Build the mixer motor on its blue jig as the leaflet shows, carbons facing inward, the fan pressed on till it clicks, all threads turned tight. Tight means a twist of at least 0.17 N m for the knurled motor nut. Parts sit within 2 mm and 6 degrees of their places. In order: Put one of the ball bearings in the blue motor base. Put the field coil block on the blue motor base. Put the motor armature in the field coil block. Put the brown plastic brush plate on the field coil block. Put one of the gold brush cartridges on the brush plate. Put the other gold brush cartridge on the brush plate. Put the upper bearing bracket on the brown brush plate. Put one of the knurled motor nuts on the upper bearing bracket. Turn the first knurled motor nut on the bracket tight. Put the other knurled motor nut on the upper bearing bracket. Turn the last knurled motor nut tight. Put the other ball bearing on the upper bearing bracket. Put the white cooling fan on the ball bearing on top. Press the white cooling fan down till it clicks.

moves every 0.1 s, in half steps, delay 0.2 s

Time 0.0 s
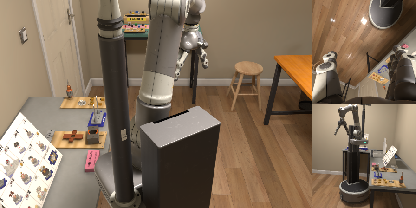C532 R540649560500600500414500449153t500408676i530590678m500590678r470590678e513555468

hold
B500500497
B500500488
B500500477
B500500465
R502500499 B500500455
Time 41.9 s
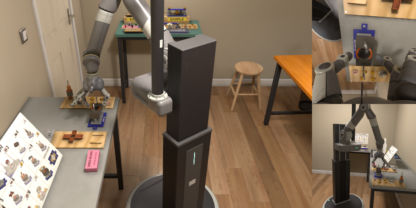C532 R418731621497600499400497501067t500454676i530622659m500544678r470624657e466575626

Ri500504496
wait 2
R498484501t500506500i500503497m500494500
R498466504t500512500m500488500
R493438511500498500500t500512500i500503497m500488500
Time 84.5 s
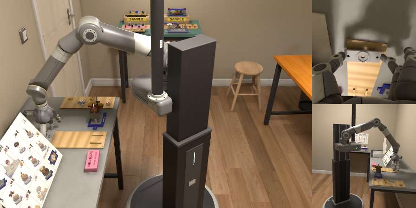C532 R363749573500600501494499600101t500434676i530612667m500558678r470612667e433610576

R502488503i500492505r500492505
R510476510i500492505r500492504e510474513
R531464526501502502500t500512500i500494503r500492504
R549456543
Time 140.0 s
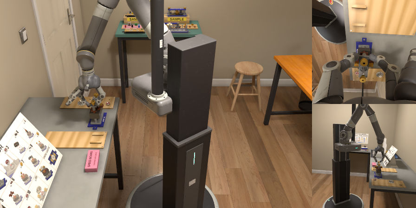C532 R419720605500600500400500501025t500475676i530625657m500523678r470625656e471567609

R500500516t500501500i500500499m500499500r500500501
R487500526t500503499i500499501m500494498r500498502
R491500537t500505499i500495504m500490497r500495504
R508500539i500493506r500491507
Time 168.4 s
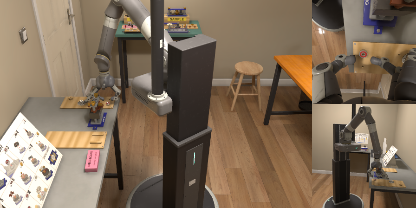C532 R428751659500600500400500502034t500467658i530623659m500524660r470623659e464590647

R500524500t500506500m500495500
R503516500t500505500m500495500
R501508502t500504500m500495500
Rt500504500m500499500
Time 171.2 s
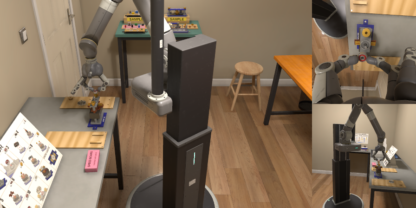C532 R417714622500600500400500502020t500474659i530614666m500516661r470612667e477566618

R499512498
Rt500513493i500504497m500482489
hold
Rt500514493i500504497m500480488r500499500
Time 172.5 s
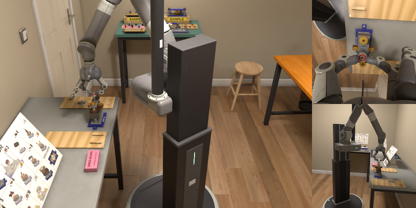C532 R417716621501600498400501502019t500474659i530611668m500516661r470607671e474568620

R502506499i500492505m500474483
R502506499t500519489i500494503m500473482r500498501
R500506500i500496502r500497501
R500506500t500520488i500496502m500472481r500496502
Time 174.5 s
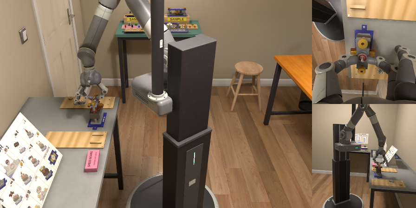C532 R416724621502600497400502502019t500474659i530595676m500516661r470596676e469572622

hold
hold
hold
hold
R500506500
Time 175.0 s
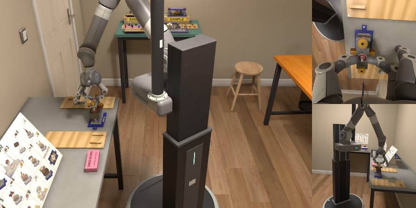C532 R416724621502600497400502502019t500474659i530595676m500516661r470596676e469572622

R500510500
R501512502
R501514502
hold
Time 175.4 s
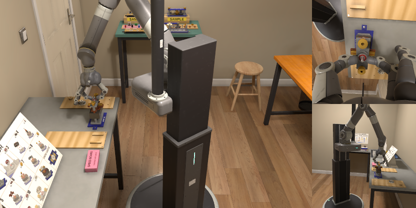C532 R416724621502600497400502502020t500474659i530595676m500517661r470596676e468572622

R500500500
hold
hold
hold
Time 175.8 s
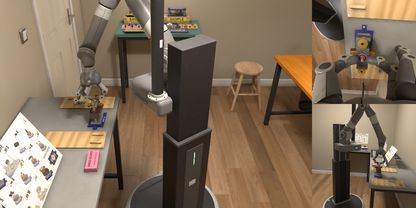C532 R416724621502600497400502502019t500474659i530595676m500516661r470596676e469572622

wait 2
Rt500511494m500483491
Rt500501499m500498499
R500502500t500499500m500501500
Rt500497500m500503500
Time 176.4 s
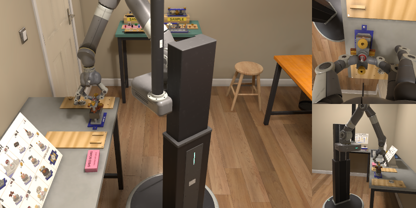C532 R416724621502600497400502502019t500474659i530595676m500516661r470596676e469572622

Rt500496500m500504500
Rt500493500i500507497m500510500r500507497
Rt500494499i500517491m500511499r500517490
Rt500498499i500517490r500517490
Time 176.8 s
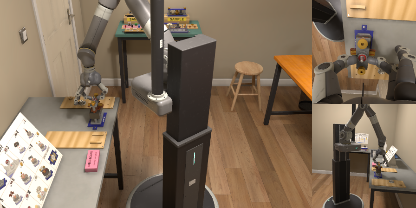C532 R416725621502600497400502502028t500470659i530597676m500521661r470597676e468572622

Ri500514491m500504500r500515490
Rt500502500i500510492m500501500r500514489
Ri500510492r500511491
Ri500505496
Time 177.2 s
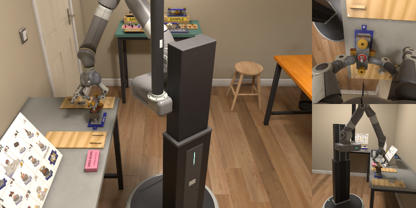C532 R416725621501600497400502502038t500468658i530617664m500529660r470617663e468572622

Ri500509492
Ri500505496
Ri500503497r500501499
Ri500501499
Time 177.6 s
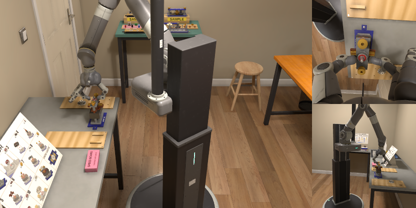C532 R416724621501600497400501502037t500469658i530624658m500529660r470624658e468572622

Ri500502498
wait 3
R503494500
R501482502
R500474500
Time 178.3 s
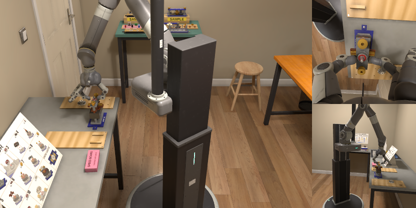C532 R416724621501600497400502502037t500469658i530623659m500529660r470625657e469572622

R499474498
R502480499
hold
hold
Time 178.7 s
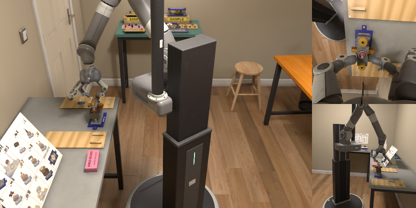C532 R416719621501600497400501501037t500469658i530623659m500529660r470625657e473569621

hold
hold
hold
R497488505t500494501m500508503
R492478512500498500500t500490507m500512509
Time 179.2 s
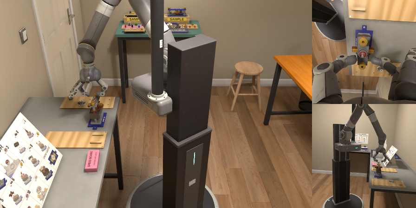C532 R417719621501600497400501502037t500469658i530623659m500529660r470625657e473569621

R476478534500496500500
R458486559500494500500t500494506
R443502579500492500500
R436514587501490502500
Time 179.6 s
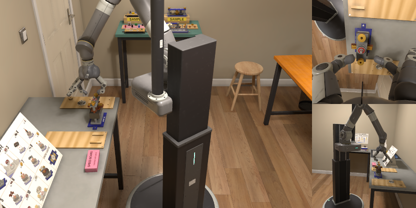C532 R411714628501600497400501499058t500460665i530623659m500541669r470625657e473570624

R436524589501490502500
R437534588501490502500t500500499
R439550584501490502500t500499500
R446564576504492502500
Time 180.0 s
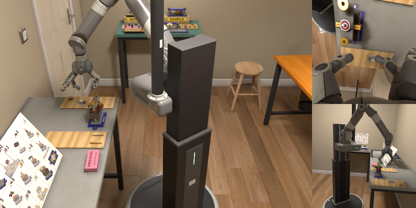C532 R399718645502600498400501492059t500458667i530623658m500541669r470625657e465581635

R456580560504494502500
R468590543502496503500
R480588526502498503500
R490574513502498503500
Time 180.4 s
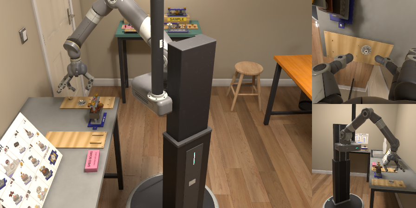C532 R387737662502600499401502486060t500458667i530623658m500541669r470625657e454598644

R497550502
R499530498
R499514498
R502504499
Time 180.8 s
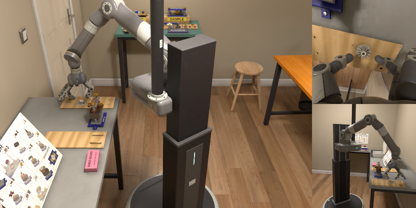C532 R386748664501600499401501485060t500458667i530623658m500541669r470625657e450607646

hold
hold
hold
R500506500t500502497i500502498m500495494
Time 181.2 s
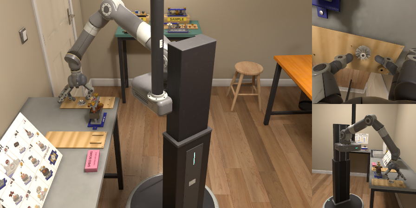C532 R386749663501600500401501485060t500458667i530623658m500541669r470625657e450607646

R500514500t500505492m500495492
R500522500m500495493
R500526500501500502500i500502498m500496496
R502522499m500495498
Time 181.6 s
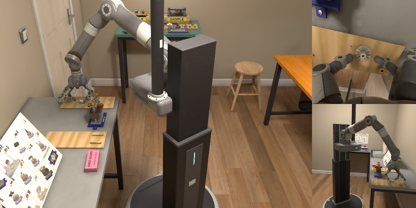C532 R386751663501600500401501485052t500461663i530623659m500536663r470625657e449609647

R502514499t500500498
R501506502t500501500m500495500
Rt500503500m500495500
R500500500t500504501m500495500
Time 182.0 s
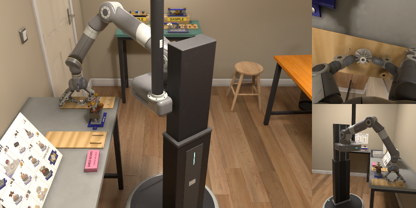C532 R386756663500600500401500485045t500463657i530622660m500531660r470625657e448611647

Rt500499501m500499500
Rt500500501i500502498m500497498r500499501
Rt500502499i500499501m500494497r500494505
Rt500504499i500494505m500493497r500493506
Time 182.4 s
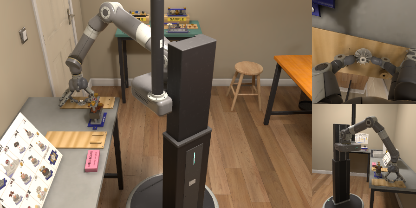C532 R386756663500600500401500485042t500464659i530622660m500528660r470625657e448611647

R500496500i500492507r500492506
R500484500i500491507r500492506
R502468499i500493505r500492506
R510440490i500495503r500492505
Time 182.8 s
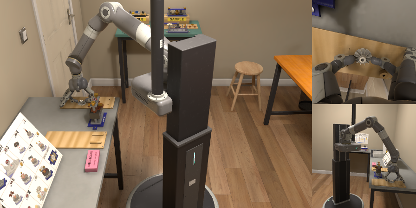C532 R386753663500600500401500485041t500464659i530612667m500528660r470615665e448610646

R517414479500502500500t500505498i500497502m500494498r500492505
R529404459500504500500i500496503r500492505
R542408444499506498500i500495503r500492505
R552418431499508498500i500498501r500492505
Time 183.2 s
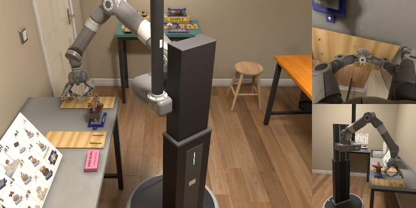C532 R389738658499600501401499487041t500464659i530609670m500528660r470606670e455596642

R557428421499510498500r500492504
R561436416499510498500i500498501
R564442413499510498500
R564452413499510498500
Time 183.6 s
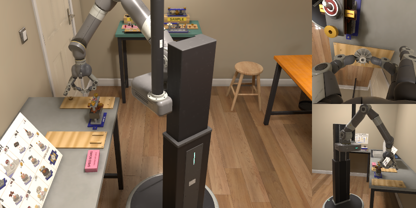C532 R403719639499600500400499494041t500464659i530605672m500528660r470596676e466577630

R561460419498508497500i500497501r500498501
R548480431498506497500
R536500449499506498500i500497501m500494498
R520514471i500496502
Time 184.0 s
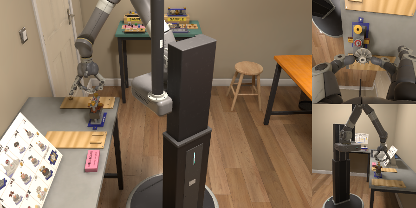C532 R414713624499600500400499500041t500464659i530601674m500528660r470595676e476566619

R507518492i500495502
R502514499
R500504500499500498500
hold
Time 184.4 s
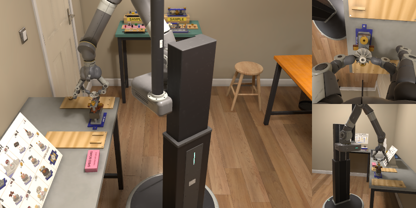C532 R417716621500600500400500501041t500464659i530596676m500528660r470594677e475566618

hold
hold
hold
R500504500
R498506501
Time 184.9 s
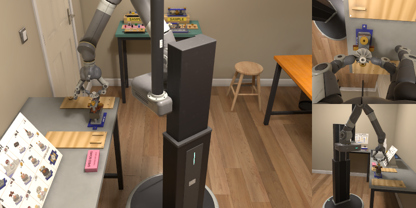C532 R417716621500600499400500501041t500464659i530595676m500528660r470594677e475567618

R497508500
R497510500
R500510500
R501510502
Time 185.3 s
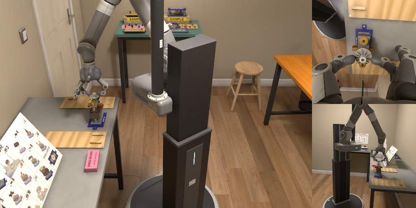C532 R417718621500600499400500501041t500464659i530595676m500528660r470594677e474568618

R501510502
R500510500
R500510500
R500510500
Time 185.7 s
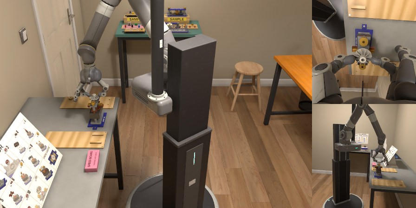C532 R417720621500600499400500501041t500464659i530595676m500528660r470594677e472569619

R500506500
hold
hold
R500500500t500504498i500499500m500496499
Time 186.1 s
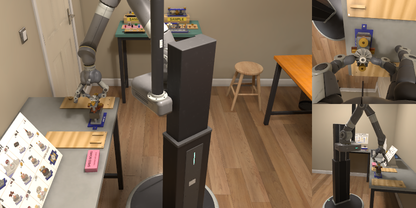C532 R417721621500600499400500501041t500464659i530595676m500528660r470594677e471569619

R500502500t500501500i500499500m500499500
Rt500499501i500501500m500501500
R500500500t500498503i500501500m500502500
R500490500t500496506m500504500
R504478499t500496508m500505500
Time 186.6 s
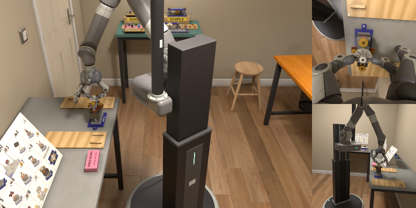C532 R417721621500600500400500501042t500463659i530595676m500529660r470594677e471570619

R523468500t500490514i500514492m500515516r500515492
R541464500t500489511i500517491m500511515r500517491
R548466500t500493508i500516490m500513514r500517490
R548476500i500515489m500506505r500516489
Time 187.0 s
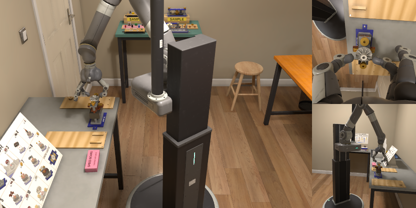C532 R420716621500600500400500501062t500455671i530602672m500540670r470602673e478565617

R536492500t500500501i500513490r500513490
R518504501i500509493r500510492
R507510499t500500498i500505496
R503510500r500504496
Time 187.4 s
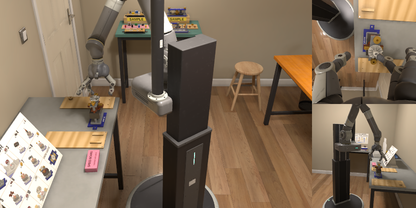C532 R429712621500600500400500501076t500450676i530622659m500549678r470621660e484562615

R502510499t500499500r500502498
R504514499
R506516501r500503497
R506520501500500497500m500500502
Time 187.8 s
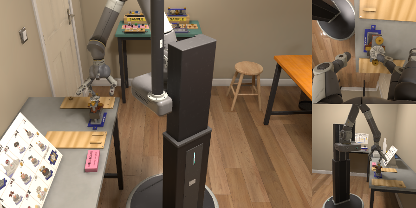C532 R429714620499600500400499501076t500449676i530624657m500548677r470622659e484562615

hold
hold
Rm500500503
hold
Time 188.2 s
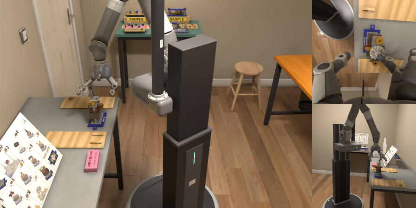C532 R429714621496600500400496501077t500449676i530624657m500549676r470622659e484562615

Rm500500504
R504520499
R507522499
R507526499
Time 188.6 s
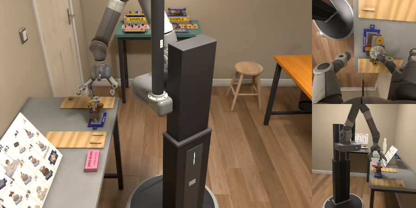C532 R429714621496600500400496501077t500449676i530624657m500549677r470622659e484561615

hold
R506526501m500499504
hold
hold
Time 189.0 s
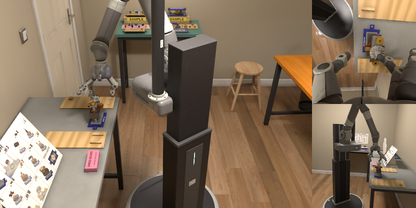C532 R430714621494600500400494501077t500449676i530624657m500549677r470622659e485561615

R504512499t500493500m500508504
R504494499t500488500m500515503
R504462499m500516502
R506428501m500511499
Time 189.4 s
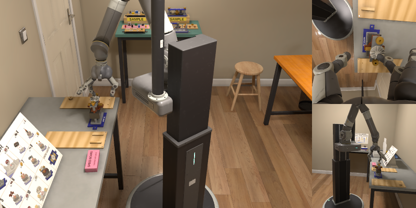C532 R430714621495600500400495501082t500446676i530624657m500552680r470622659e486561615

R523404500m500501498
R542404498m500497498
R553424499m500496498
R553448499m500498499
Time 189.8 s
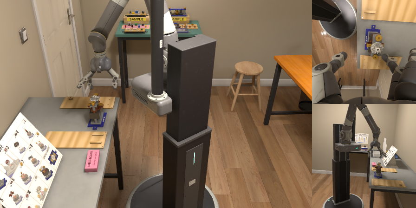C532 R434697621499600500400499501102t500438676i530624657m500563680r470622659e503554604

R544472501
R528488500
R514496502
hold
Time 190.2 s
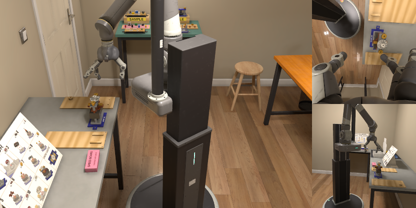C532 R445687620499600500400499501100t500437676i530624657m500560678r470622659e514552594

hold
hold
hold
hold
